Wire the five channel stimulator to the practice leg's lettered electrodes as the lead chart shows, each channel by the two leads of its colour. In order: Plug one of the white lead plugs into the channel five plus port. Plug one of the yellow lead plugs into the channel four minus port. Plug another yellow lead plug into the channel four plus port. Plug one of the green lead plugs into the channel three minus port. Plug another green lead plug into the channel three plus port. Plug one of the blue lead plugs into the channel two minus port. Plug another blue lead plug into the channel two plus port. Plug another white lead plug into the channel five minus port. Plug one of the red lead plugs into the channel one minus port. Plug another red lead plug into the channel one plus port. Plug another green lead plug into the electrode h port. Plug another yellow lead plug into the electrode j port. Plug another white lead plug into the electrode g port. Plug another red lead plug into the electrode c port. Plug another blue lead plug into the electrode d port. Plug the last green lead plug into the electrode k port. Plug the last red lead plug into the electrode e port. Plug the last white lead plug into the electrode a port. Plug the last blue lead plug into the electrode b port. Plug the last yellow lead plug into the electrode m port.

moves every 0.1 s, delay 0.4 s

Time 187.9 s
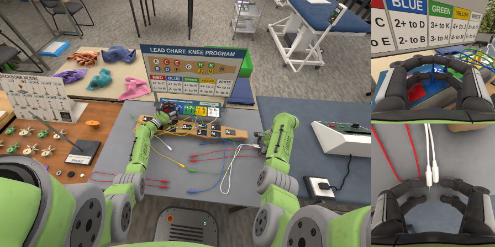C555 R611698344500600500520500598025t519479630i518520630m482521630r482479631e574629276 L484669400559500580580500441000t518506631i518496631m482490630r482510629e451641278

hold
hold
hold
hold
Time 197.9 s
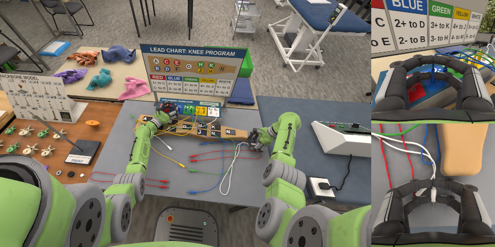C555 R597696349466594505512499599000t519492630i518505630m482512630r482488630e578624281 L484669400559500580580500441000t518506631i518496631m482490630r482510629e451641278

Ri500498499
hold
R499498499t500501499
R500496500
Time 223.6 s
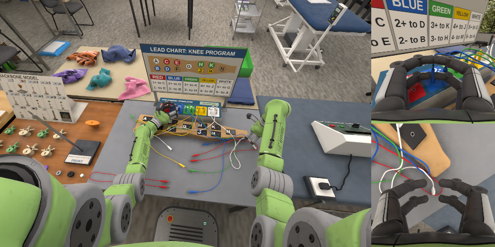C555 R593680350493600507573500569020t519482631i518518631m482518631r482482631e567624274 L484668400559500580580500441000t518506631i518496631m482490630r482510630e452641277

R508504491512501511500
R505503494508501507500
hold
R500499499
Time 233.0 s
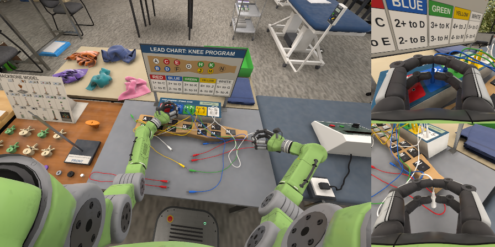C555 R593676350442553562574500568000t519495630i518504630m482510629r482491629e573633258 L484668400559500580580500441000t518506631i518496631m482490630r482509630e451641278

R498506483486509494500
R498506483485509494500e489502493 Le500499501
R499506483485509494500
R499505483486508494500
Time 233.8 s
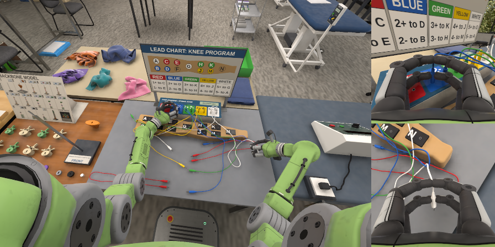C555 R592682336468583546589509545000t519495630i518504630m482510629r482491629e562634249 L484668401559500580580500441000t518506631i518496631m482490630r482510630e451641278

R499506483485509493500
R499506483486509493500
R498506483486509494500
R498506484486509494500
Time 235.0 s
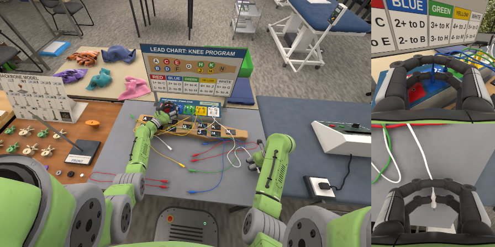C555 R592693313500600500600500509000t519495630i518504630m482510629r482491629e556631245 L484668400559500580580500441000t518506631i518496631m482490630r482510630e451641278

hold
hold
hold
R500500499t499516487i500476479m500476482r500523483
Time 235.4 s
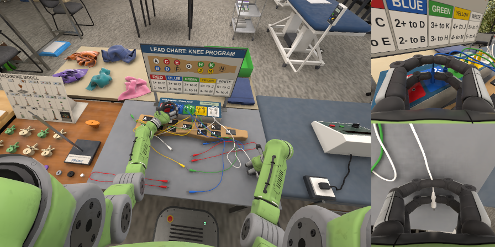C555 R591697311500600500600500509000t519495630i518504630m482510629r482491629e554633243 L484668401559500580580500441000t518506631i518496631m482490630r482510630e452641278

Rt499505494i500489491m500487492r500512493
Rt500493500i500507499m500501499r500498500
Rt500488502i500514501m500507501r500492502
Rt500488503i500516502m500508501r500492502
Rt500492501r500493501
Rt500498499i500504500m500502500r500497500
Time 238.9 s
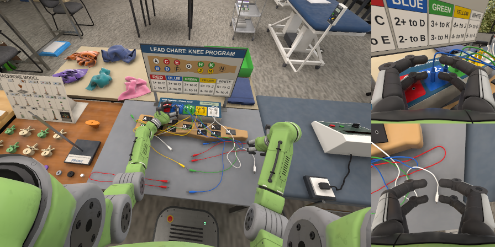C555 R592675331505598520597499478019t518482631i518518631m482518630r482482631e557628249 L484669400559500580580500441020t518518631i518482630m482481630r482518630e451641278

L480491472
R500500499 L479490470
L480489470
L490485469500501500500
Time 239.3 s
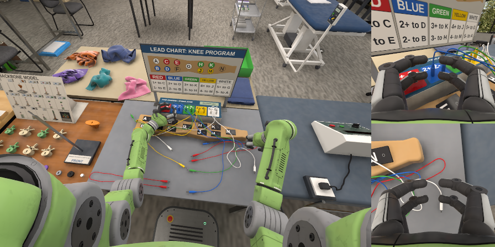C555 R592676336508597525596500471019t518482631i518518631m482518630r482482631e557628251 L480668395559500580580500441019t518517631i518482630m482482630r482518631e451642273

L504484468498503501500
L520489465491510505500
L531498462484517509500
L535505464478520512500
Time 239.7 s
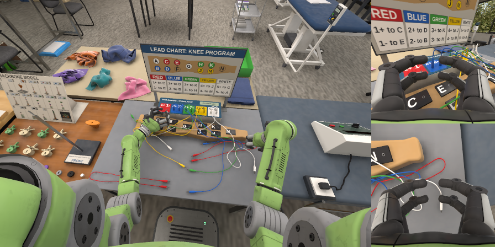C555 R592676336508597525596500471019t518482631i518518631m482518630r482482631e557629251 L472664383559501581581500441019t518517631i518483630m482482630r482518631e451644261

L534510469475520515500
L532512473474519518500
L531513475474519520500
L531512477476518523500
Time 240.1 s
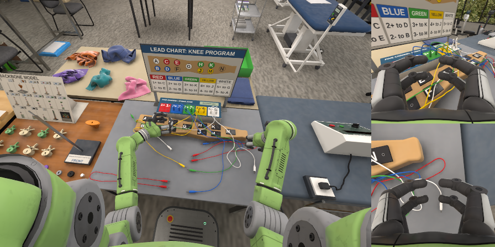C555 R592676336508597525596500471019t518482631i518518631m482518630r482482631e557629251 L481661368570519568570496429019t518517631i518483630m482482630r482518631e453642250

L531512478478517526500
L531514478480515528500
L532515478484514530500
Re500499500 L533516478489513533500e526488529
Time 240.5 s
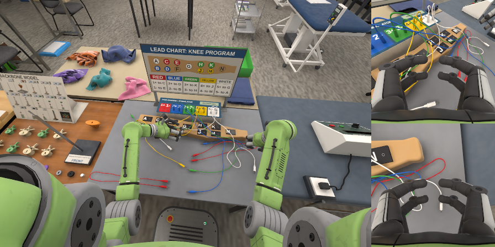C555 R592676336508597525596500471019t518482631i518518631m482518630r482482631e557629251 L495667355574558535552483416019t518517631i518483630m482482630r482518631e453637255

L534517477493512534500
L532519478499510531500
L529520479503509526500
L522520483504507517500
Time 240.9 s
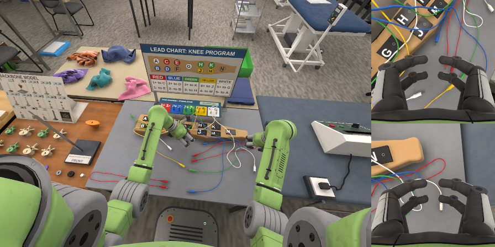C555 R592676336508597525596500471019t518482631i518518631m482518630r482482631e557629251 L507675345547588503542481411019t518517631i518483630m482482630r482518631e457631268

L515518488503505509500
L506511493502502504500
L501504498
L499500499
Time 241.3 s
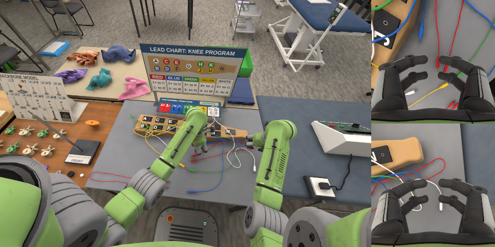C555 R592676336508597525596500471019t518482631i518518631m482518630r482482631e557628250 L519684336506600498534496406019t518517631i518483630m482482630r482518631e470628274

hold
hold
hold
L501509499
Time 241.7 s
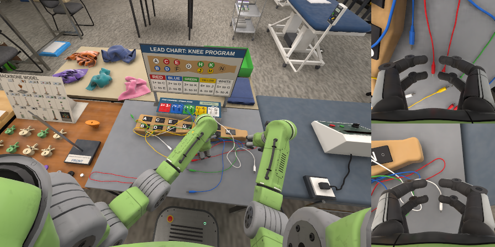C555 R592676336508597525596500471019t518482631i518518631m482518630r482482631e557628251 L521688335500600501532501405019t518517631i518483630m482482630r482518631e473629274

L503518499
L502520499
L500516500
L499511499
L498506498
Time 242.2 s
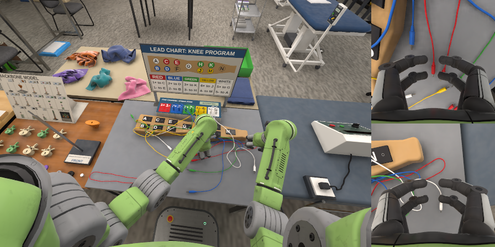C555 R592676336508597525596500471019t518482631i518518631m482518630r482482631e557628251 L522689335500600501532501405019t518517631i518483630m482482630r482518631e473629274

L491503496
L485501495
L491501496
L500501499
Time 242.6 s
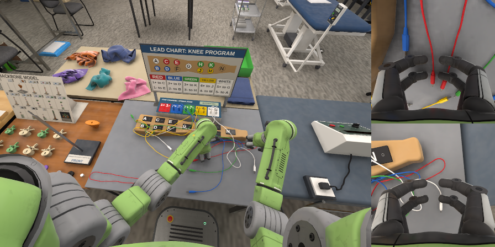C555 R592676336508597525596500471019t518482631i518518631m482518630r482482631e557628250 L522696334500600500532500405019t518517631i518483630m482482630r482518631e474631274

L504501501
L503502501
hold
Lt500501501
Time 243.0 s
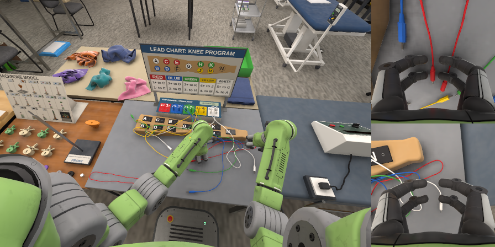C555 R592676336508597525596500471019t518482631i518518631m482518630r482482631e557628251 L519697333500600501532500405019t518517630i518483630m482482630r482517630e471632272

Lm500500501
Li500500501r500501501
hold
hold
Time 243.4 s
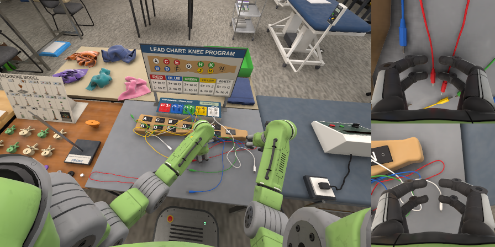C555 R592676336508597525596500471019t518482631i518518631m482518630r482482631e557628251 L520698334500600501532501405018t518517630i518483630m482482630r482517630e472632273

Lt500496500i500505500m500505500r500496500
hold
Lt500496500i500505500m500505500r500495500
Lt500497500i500505500m500505500r500496500
Lt500497500i500505500m500504500r500496500
Li500505500m500500501r500500501
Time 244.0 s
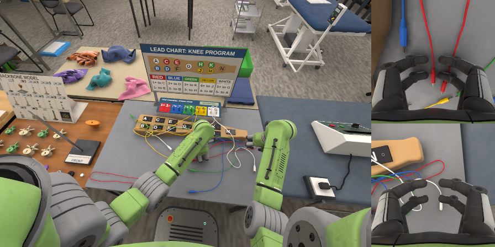C555 R592676336508597525596500471019t518482631i518518631m482518630r482482631e557628251 L520698334500600501532501405014t518515630i518485631m482485630r482516630e472632273

Lt500497500i500505500m500499500
Lt500496500i500505500
Li500505500
Lt500496500i500505500
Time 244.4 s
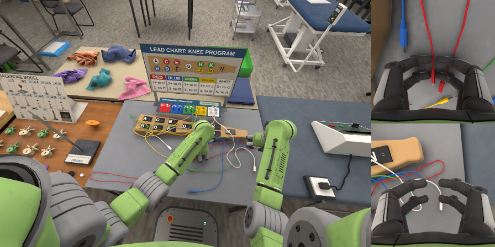C555 R592676336508597525596500471019t518482631i518518631m482518630r482482631e557628251 L520698334500600501532501405004t518511630i518491630m482489630r482513630e472632273

Lt500496500i500505500r500501500
Lt500497497i500506496m500505497r500494497
L499503498499500500500t500489492i500517488m500517491r500483490
Lt500483486i500526478m500525482r500475482
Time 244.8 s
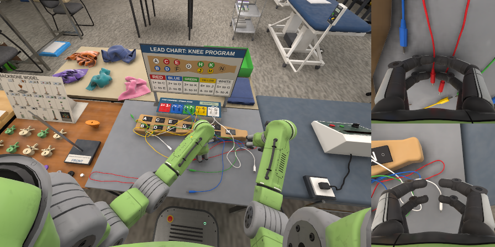C555 R592676336508597525596500471019t518482631i518518631m482518630r482482631e557628251 L520697334500600501532501405000t518509631i518494631m482488630r482513630e472632273

Lt500481485i500527476m500526480r500474480
Lm500525481
hold
hold
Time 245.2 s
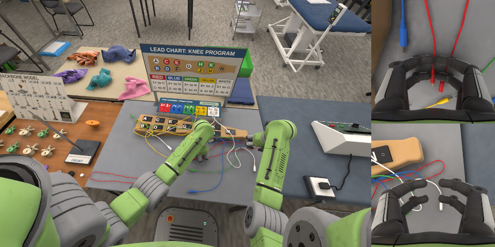C555 R592676336508597525596500471019t518482631i518518631m482518630r482482631e557628251 L520698334501600500532500405000t518508630i518495630m482490629r482510629e472632273

hold
L499498499
L499494499
L499485499i500527477
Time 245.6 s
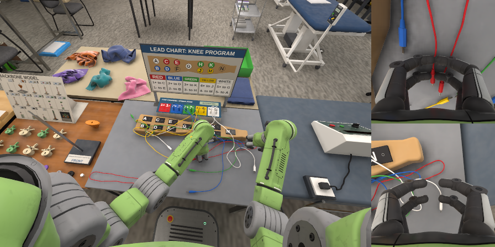C555 R592676336508597525596500471019t518482631i518518631m482518630r482482631e557628251 L520698334501600500532500405000t518508630i518496630m482490629r482510629e472632273

L498477500r500474481
L496469504
L492464510501500499500m500526481
L485461520504498495500
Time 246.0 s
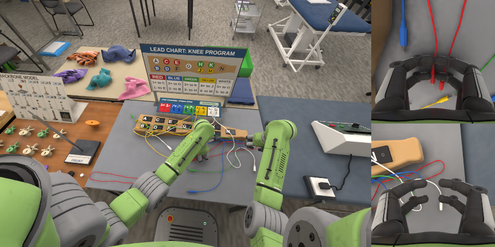C555 R592676336508597525596500471019t518482631i518518631m482518630r482482631e557628251 L520696334500600500532500405000t518508630i518496630m482490629r482510629e472631273

L477461530507496490500
L470464537512493483500r500474480
L466468542516491477500t500481485m500526480
L465474543519491474500
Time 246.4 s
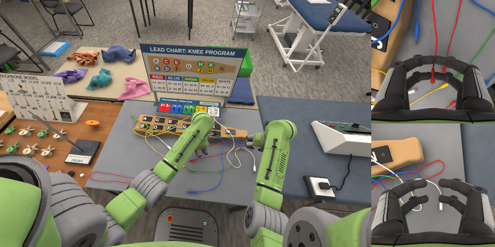C555 R592676336508597525596500471019t518482631i518518631m482518630r482482631e557628251 L518683337502600502532501405000t518508630i518496630m482490629r482510629e472628273

L465478543521490473500
L467483542521489472500
L468486542521489472500
L468489542522489472500
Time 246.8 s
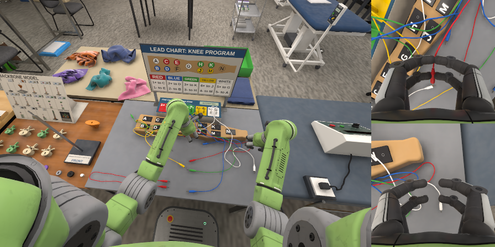C555 R592676336508597525596500471019t518482631i518518631m482518630r482482631e557628251 L506668354528594521543508410000t518508630i518496630m482490629r482510629e463628271

L469492542522489471500
L469496542522489471500
L469499542522489472500
L470504539519489474500
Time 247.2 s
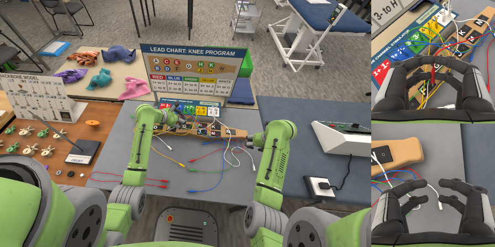C555 R592676336508597525596500471019t518482631i518518631m482518630r482482631e557628251 L494660373555566551560512421000t518508631i518496630m482490629r482510629e455634266

L473508535516490478500
L480514526511493486500
L487517517506496493500
L495511507502498497500
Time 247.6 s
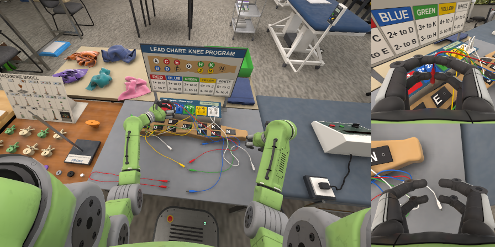C555 R592676336508597525596500471019t518482631i518518631m482518630r482482631e557628251 L481657392564522574574506433000t518508631i518497630m482490629r482510629e451640268

L499504501
hold
hold
hold
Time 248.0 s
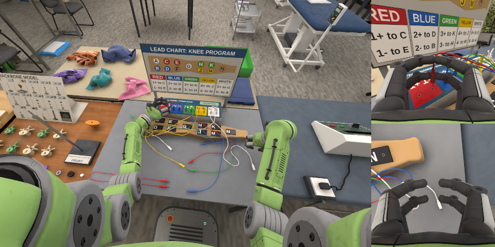C555 R592676336508597525596500471019t518482631i518518631m482518630r482482631e557628250 L473662402560500580580500440000t518508631i518497630m482490629r482509629e448641277

hold
hold
hold
hold
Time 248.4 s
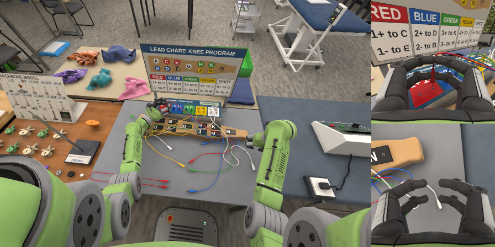C555 R592676336508597525596500471019t518482631i518518631m482518630r482482631e557628251 L473663402560500580580500440000t518508631i518497630m482490629r482510629e448641278

L501501499
L501503500
L501505500
L500506499
L500507499r500474480
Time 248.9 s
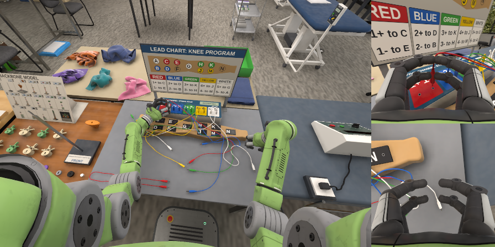C555 R592676336508597525596500471019t518482631i518518631m482518630r482482631e557628250 L473663402560500580580500440000t518508631i518497630m482490629r482510629e448641278

L500507498
L500509498
L499510498
L499510498i500527477
